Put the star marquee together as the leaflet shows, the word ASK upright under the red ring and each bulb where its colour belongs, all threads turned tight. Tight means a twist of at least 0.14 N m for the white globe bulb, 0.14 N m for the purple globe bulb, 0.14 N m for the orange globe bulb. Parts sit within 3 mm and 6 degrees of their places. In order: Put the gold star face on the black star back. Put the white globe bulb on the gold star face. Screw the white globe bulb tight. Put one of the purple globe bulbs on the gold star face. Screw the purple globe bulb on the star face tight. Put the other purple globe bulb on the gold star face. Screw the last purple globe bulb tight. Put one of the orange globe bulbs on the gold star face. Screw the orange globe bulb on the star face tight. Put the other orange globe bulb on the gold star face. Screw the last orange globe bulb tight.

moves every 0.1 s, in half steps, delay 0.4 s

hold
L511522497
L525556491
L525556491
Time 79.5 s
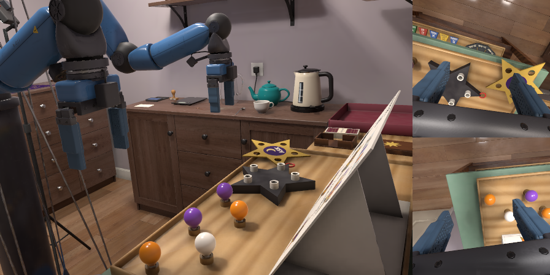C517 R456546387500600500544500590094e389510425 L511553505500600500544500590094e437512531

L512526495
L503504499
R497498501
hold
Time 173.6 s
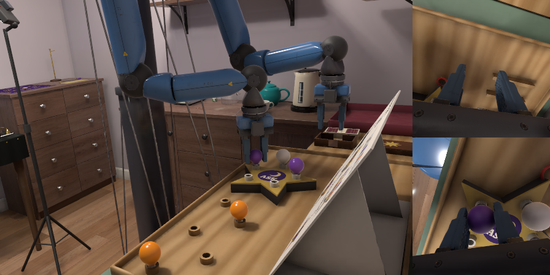C517 R532588483500600500599500487039e452526489 L592574504499600500589500455048e533521557

R500502500500608500500
R500502500500568500500
R500502500500524500500
hold
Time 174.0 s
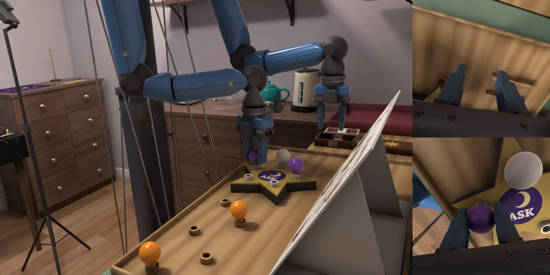C517 R532589483500600500551500414039e452526489 L592574504499600500589500455048e533521557

hold
R500502500500500500510
hold
hold
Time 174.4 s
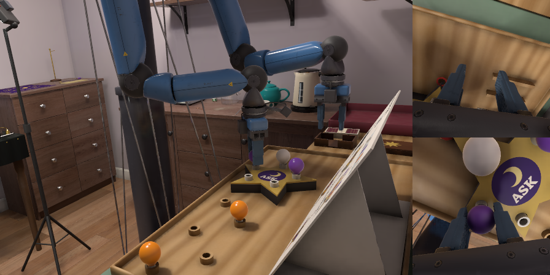C517 R532589483500600500512500401039e452526489 L592574504499600500589500455048e533521557

hold
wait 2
R500498500500490500500
R500498500500450500500
R500500500500406500500
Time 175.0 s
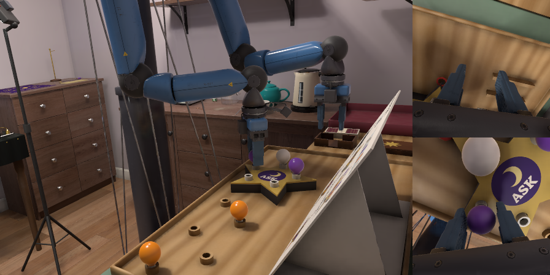C517 R532589483500600500512500401049e452526489 L592574504499600500589500455048e533521557

R500500500500386500500
R500500500501382498500
R500498500501382498500
R498498499500384500500
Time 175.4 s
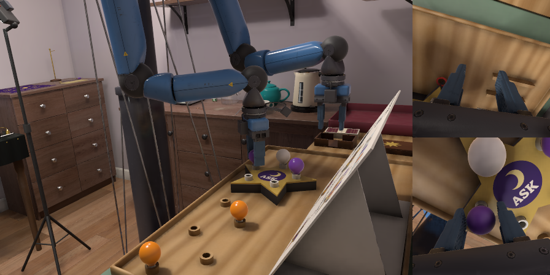C517 R532589483500600500538500407049e453526489 L592574504499600500589500455048e533521557

R497500501500384500500
R499500502500382500500
R500500500500382500500
R500500500498382499500
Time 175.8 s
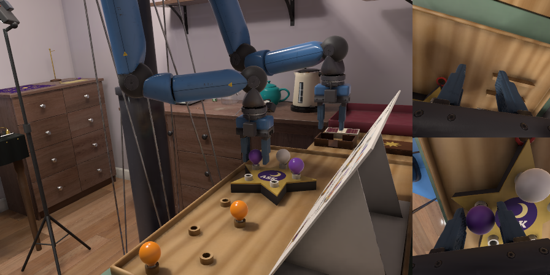C517 R532589483501600500596500472049e452526489 L592574504499600500589500455048e533521557

R500500500498384499500
R500498500500384500500
R500498500500384500500
R500500500500382500500
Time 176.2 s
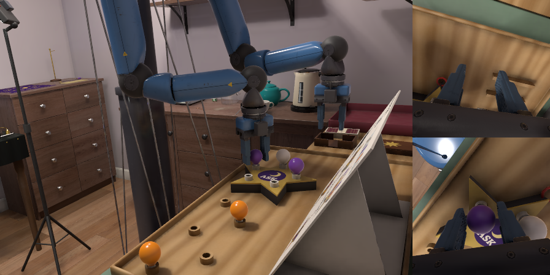C517 R532589483500600500582499557049e452526489 L592574504499600500589500455048e533521557

R500500500500382500500
R500500500500384500500
R500498500498384499500
R500498500498382499500
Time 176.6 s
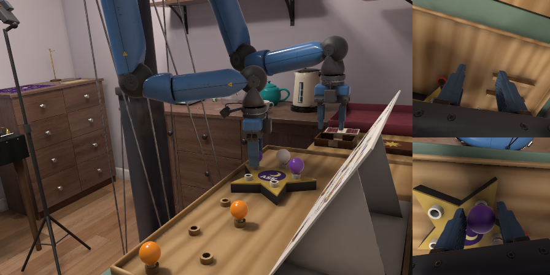C517 R532589483501600500507500600049e452526489 L592574504499600500589500455048e533521557

R499500502500382500500
R500500500500384500500
R500500500498384499500
R500498500498382499500
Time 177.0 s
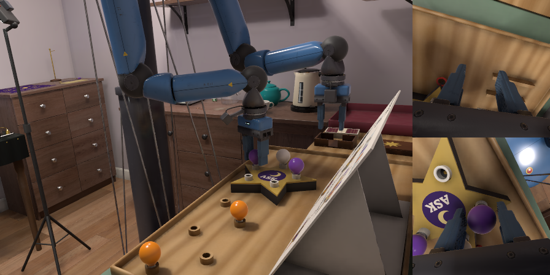C517 R532589483500600500426500568049e452526489 L592574504499600500589500455048e533521557

R498498499500382500500
R498500499500384500500
R500500500500384500500
R500500500500390500496
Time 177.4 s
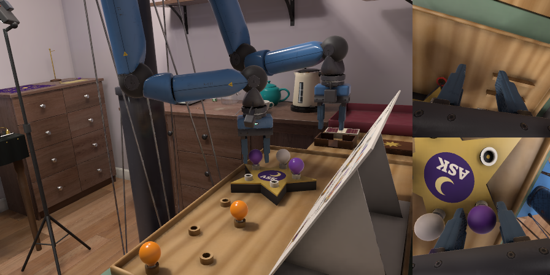C517 R532589483500600500401500485049e452526489 L592574504499600500589500455048e533521557

R500500500500432500500
R499500502500476500500
hold
R500498500
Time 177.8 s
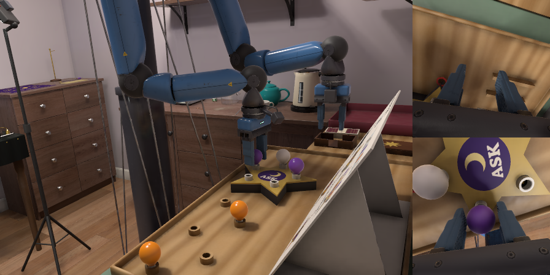C517 R532589482500600500449500414049e452526489 L592574504499600500589500455048e533521557

R500498500500502500496
hold
R500500500500500500496
hold
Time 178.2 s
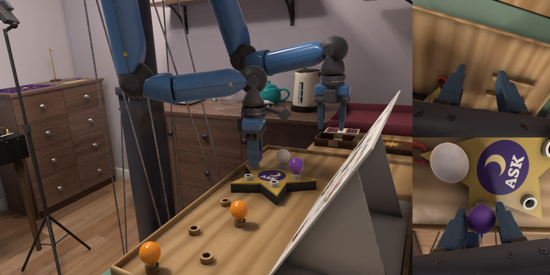C517 R532589483500600500468500405045e452526489 L592574504499600500589500455048e533521557

R500500500500500500496
hold
R500500500500500500496
R500500500500508500500
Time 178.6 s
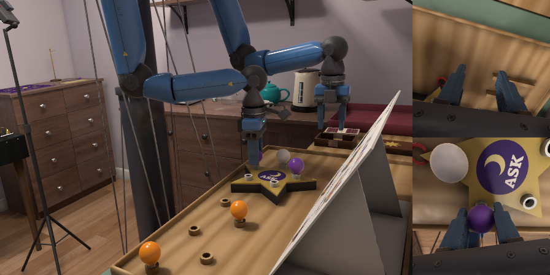C517 R532588483500600500467500405039e452526489 L592574504499600500589500455048e533521557

R500500500500550500500
R500500500500594500500
R500500500500612500500
R500502500500616500500
R500502500500618500500
R500502500500618500500
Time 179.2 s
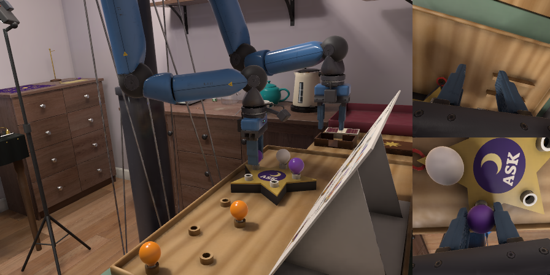C517 R532588483500600500444500417039e452526489 L592574504499600500589500455048e533521557

R500502500500618500500
R500502500500616500500
R500502500500616500500
R500502500500618500500
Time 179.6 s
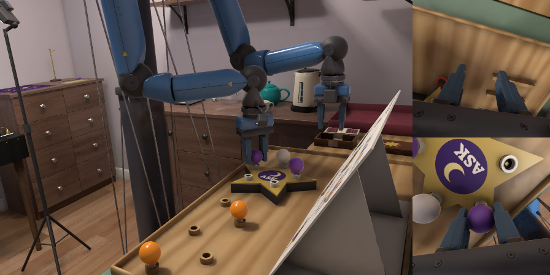C517 R532589483500600500400500492039e452526489 L592574504499600500589500455048e533521557

R500502500500618500500
R500502500500618500500
R500502500500618500500
R500502500500618500500
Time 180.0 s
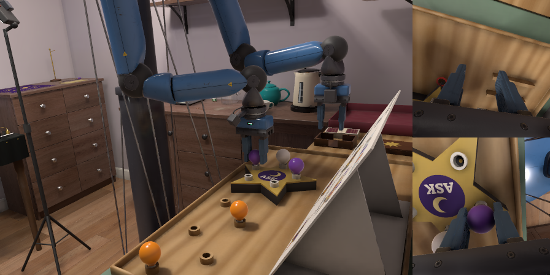C517 R532589483500600500431500572039e452526489 L592574504499600500589500455048e533521557

R500502500500618500500
R500502500500616500500
R500502500501616498500
R500502500501618498500
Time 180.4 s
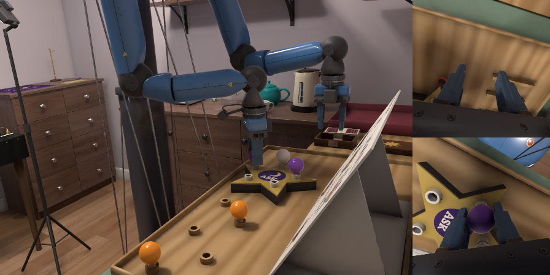C517 R532589483500600500514500599039e452526489 L592574504499600500589500455048e533521557

R500502500502618501500
R500502500502616501500
R500502500500616500500
R500502500500618500500
